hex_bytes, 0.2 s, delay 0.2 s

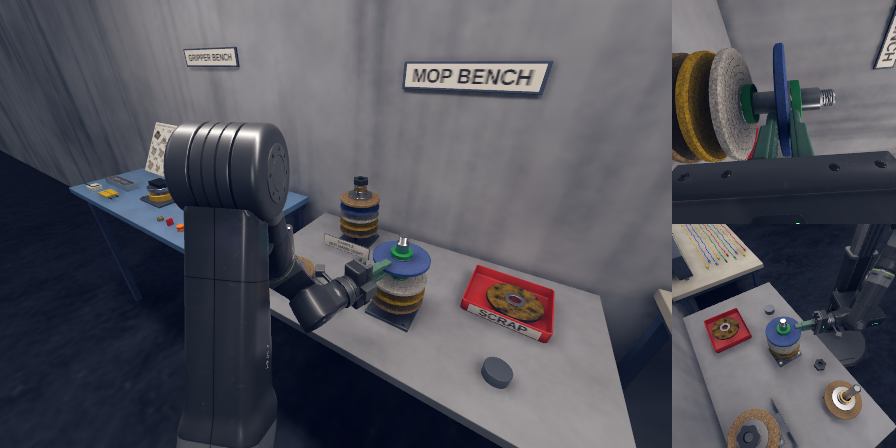R 126 446 562, 78 0 63, 0 -100 0, 12. Camera 633, 0 50 87, 100 0 0

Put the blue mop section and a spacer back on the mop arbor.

7FD7A97FE8088087FCCDF
